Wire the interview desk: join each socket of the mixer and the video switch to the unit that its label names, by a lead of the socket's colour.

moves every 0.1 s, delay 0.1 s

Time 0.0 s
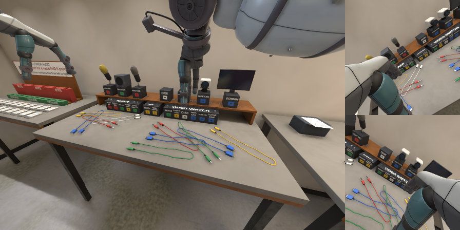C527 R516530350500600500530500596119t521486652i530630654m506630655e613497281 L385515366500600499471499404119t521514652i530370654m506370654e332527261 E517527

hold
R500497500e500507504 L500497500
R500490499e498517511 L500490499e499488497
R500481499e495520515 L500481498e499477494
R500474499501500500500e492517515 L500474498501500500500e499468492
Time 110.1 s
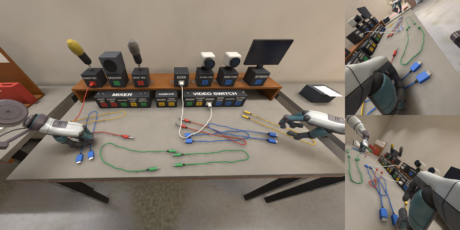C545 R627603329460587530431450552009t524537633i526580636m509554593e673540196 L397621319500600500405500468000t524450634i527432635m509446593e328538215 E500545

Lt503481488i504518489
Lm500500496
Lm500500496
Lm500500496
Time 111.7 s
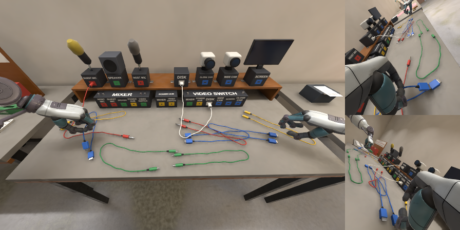C545 R627603329460587530431450552009t524537633i526580636m509554593e673540196 L405602328500600500409500459000t524449633i528434634m509444578e329537221 E500545

L539491519500490500500
L540494518500490500500
L540495518501490500500e506490534
L541496518501490499500
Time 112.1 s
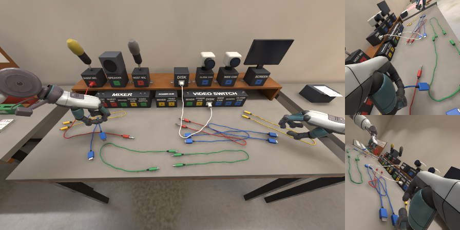C545 R627603329460587530431450552009t524537633i526580636m509554593e673540196 L420598335499600499416499446000t524449633i528434634m509444578e331538234 E500545

L543498516501489499500
L545506509501489500500
L540515501501491500500
L538521494501492499500
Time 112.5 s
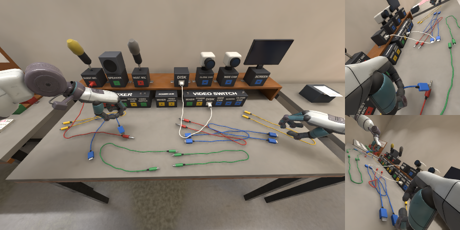C545 R627603329460587530431450552009t524537633i526580636m509554593e673540196 L436598341500600499424499435000t524449633i528434634m509444578e334535248 E500545

L535525490500493499500e508503522
L534527488500493499500
L534526488501494500500
L534527488501494500500
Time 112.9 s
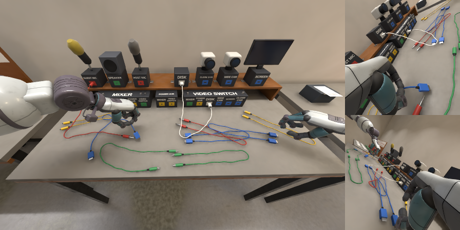C545 R627603329460587530431450552009t524537633i526580636m509554593e673540196 L451607338500600499431500427000t524449633i528434634m509444578e338537258 E500545

L533526488500494500500
L530524489500494499500
L524519492500495500500
L515512495
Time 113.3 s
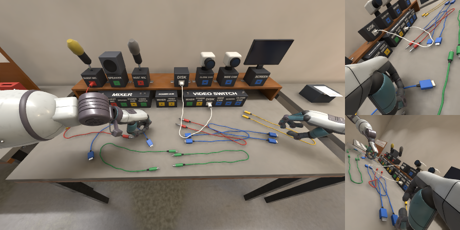C545 R627603329460587530431450552009t524537633i526580636m509554593e673540196 L464617334500600499438500422000t524449633i528434634m509444578e344542268 E500545

hold
hold
hold
hold
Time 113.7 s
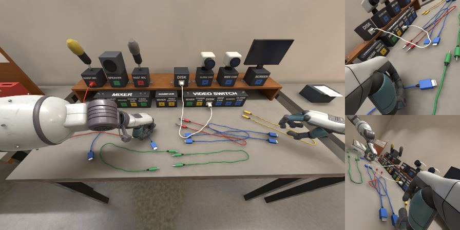C545 R627603329460587530431450552009t524537633i526580636m509554593e673540196 L468620333500600500440499420000t524449633i528434634m509444578e346545272 E500545

Lt503482489
Lt502492496i502507496m500501504
Lt500511503i498488502m500502509
Lt499523503i496474504m500501508
Lt499530504i495471504m500501510
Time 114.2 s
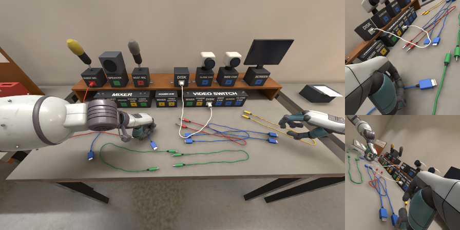C545 R627603329460587530431450552009t524537633i526580636m509554593e673540196 L468620333500600500440500420000t525450633i528432635m509445582e346545272 E500545

Lt499521502i497481502m500500507
Li498490501
Lt500504500i499495501
L500500500
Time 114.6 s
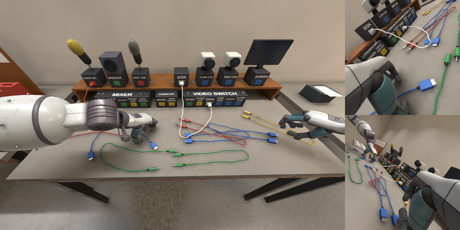C545 R627603329460587530431450552009t524537633i526580636m509554593e673540196 L468620333500600500440500420031t523477637i524406638m509446592e346545272 E500545

L500493500e499494500
L499486500t501500500e498489499
L496479501500503500500t500499500i500501500
L492479502500508500500t500497497i501504497
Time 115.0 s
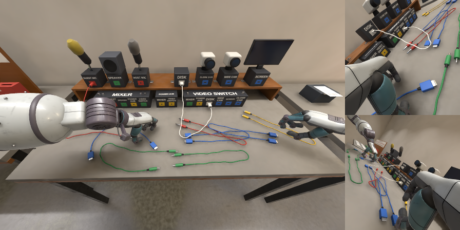C545 R627603329460587530431450552009t524537633i526580636m509554593e673540196 L468617333500600500440500420035t524479637i523402639m509446593e345543271 E500545

L485482504500515500500t500494496i502508496
L479486506500520500500t500491497i502510497
L477488507500523500500t500490499i501511499
L477488507500523500500t500500499i500501499
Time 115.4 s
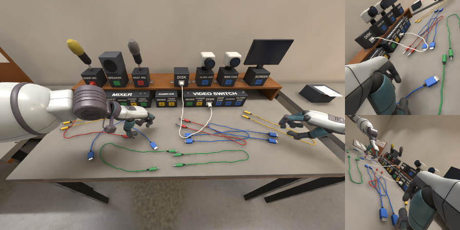C545 R627603329460587530431450552009t524537633i526580636m509554593e673540196 L464611334500600500429500430027t524475634i525408636m509446593e342538265 E500545

L477488507499523500500t501495498i501506497m500500497
L478488507499522500500t500505500i500502500m500500501
L481489506500519500500t500501501i500503501m500500501e499496497
L485493504500515500500t500499501
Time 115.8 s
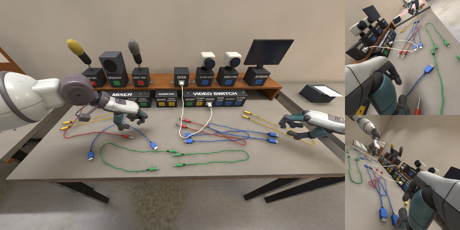C545 R627603329460587530431450552009t524537633i526580636m509554593e673540196 L454605337500600500409500459017t524469632i526417633m509446591e339536260 E500545

L492496502500509501500
L497499500t500495500
Lt500494498i501507498m500500498
L500500500499500500500t500499500i500501500m499500500
